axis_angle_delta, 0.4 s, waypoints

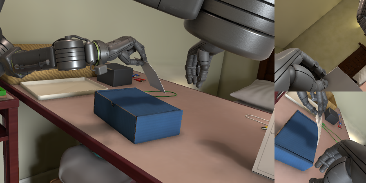R 527 -181 976, 0 0 -100, 33 95 0, 20, tips 13 23 105, 17 56 105, 3 56 106, -10 56 102, -23 58 92. L 500 -11 990, 83 -6 -55, -55 4 -84, 0, tips 13 -36 103, 20 -42 105, 6 -43 104, -9 -36 47, -19 -35 42. Base. Camera -1 -614 1124, 61 74 -27, 79 -61 10

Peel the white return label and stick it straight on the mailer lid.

right position: 0.0 0.0 0.0; rotation: -0.98 -0.14 0.16 0.1; thumb: -0.1 0.0 0.1; index: 0.0 0.0 0.0; middle: 0.0 0.0 0.0; ring: 0.0 0.0 0.0; little: 0.0 0.0 0.0
left position: -0.8 0.0 -2.0; rotation: 0.47 0.88 -0.01 0.6; thumb: 0.5 -2.4 -1.3; index: -0.5 1.6 -0.9; middle: -0.2 1.2 -0.8; ring: 0.0 0.0 0.0; little: 0.0 0.0 0.0
base: 0.0 0.0 0.0
